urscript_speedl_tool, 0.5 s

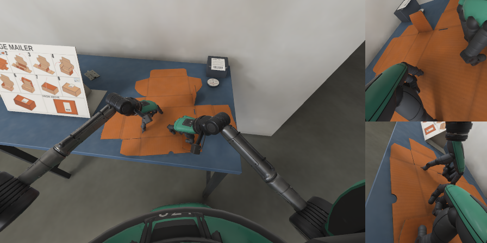R -7 539 309, -10 99 6, -85 -12 51, 31, tips 16 15 107, 16 79 109, 6 44 74, -10 40 66, -21 39 60. L -132 538 399, -1 100 0, -57 -1 -82, 75, tips 14 14 121, 15 -108 123, 6 -44 74, -10 -40 66, -21 -39 60. Base. Head -5 50. Camera 550, 0 81 59, 100 -1 0

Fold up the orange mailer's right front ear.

speedl(in_tool([-0.067, 0.029, -0.027, -0.10, 0.02, -0.13]), a=5) # right
rq_move(173) # right
set_thumb([0.000, 0.000, 0.000]) # right
set_index([0.000, 0.000, 0.000]) # right
set_middle([0.000, 0.000, 0.000]) # right
set_ring([0.000, 0.000, 0.000]) # right
set_little([0.000, 0.000, 0.000]) # right
speedl(in_tool([0.000, 0.000, 0.000, 0.00, 0.00, 0.00]), a=5) # left
rq_move(96) # left
set_thumb([0.000, 0.000, 0.000]) # left
set_index([0.000, 0.000, 0.000]) # left
set_middle([0.000, 0.000, 0.000]) # left
set_ring([0.000, 0.000, 0.000]) # left
set_little([0.000, 0.000, 0.000]) # left
set_base([0.000, 0.000, 0.000])
set_head([0.00, 0.00])
